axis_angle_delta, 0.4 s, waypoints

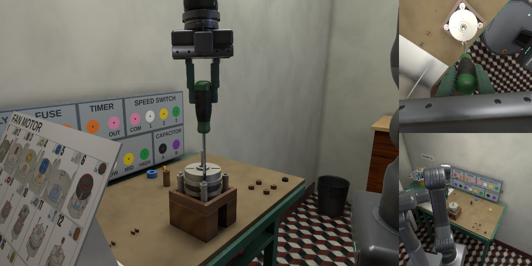R 466 116 319, -5 5 -100, -88 -48 2, 32. Base. Camera 243 608 381, 41 -88 -24, -91 -42 -1

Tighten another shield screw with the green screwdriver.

position: 0.0 0.0 -0.8; rotation: 0.00 0.01 1.00 30.3; gripper: 2.3
base: 0.0 0.0 0.0
